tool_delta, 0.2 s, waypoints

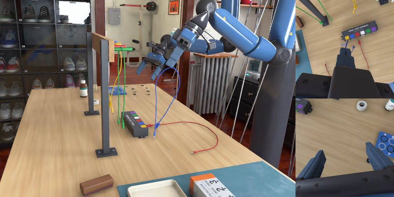R -4 277 1334, -50 75 -44, -74 -11 66, 94. L 85 146 913, -53 84 -14, 12 24 96, 1. Base. Camera 407, 1 29 96, 100 -3 0

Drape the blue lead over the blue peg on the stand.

R500500500 L539501490495503517499 B500500500
